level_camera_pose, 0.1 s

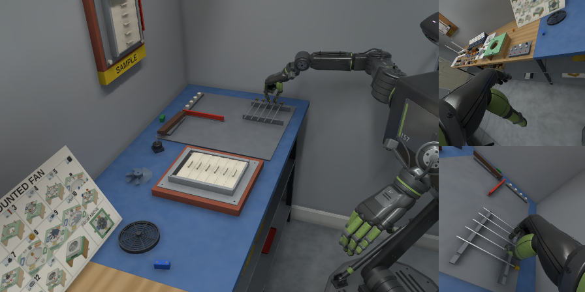R 205 859 1631, -8 100 3, -93 -9 36, 6, tips 15 32 124, 15 62 126, 6 43 74, -10 41 66, -21 39 60. L 305 684 638, 0 100 0, 95 0 32, 96, tips 15 12 123, 21 -106 124, 4 -106 125, -13 -107 122, -28 -104 102. Base. Camera 1744, -2 56 83, 100 3 0
R551715658492600503407491536006t500500500i500500500m500500500r500500500l500500500 L576671409500600500595500532096t500500500i500500500m500500500r500500500l500500500 B500500500

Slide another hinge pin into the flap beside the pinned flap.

R560716667492600503407491537006
